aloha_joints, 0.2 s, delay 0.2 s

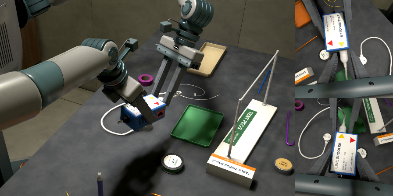R joints 104 20 -99 111 -92 54 25, 556 102 160, 17 46 -87, 94 -35 0, 65. L joints 118 45 -123 101 -44 62 106, 572 182 160, -15 -47 -87, -94 35 -3, 36. Torso joints 560. Camera 948 -623 820, -37 71 -60, 88 48 2
[2.058, 0.787, -2.151, 1.765, -0.775, 1.076, 1.854, 0.28, 1.821, 0.341, -1.732, 1.943, -1.598, 0.936, 0.441, 0.51, 0.560]

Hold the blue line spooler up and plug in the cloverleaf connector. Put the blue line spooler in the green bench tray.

[2.065, 0.790, -2.145, 1.753, -0.760, 1.100, 1.848, 0.37, 1.822, 0.351, -1.730, 1.954, -1.604, 0.930, 0.442, 0.43, 0.560]
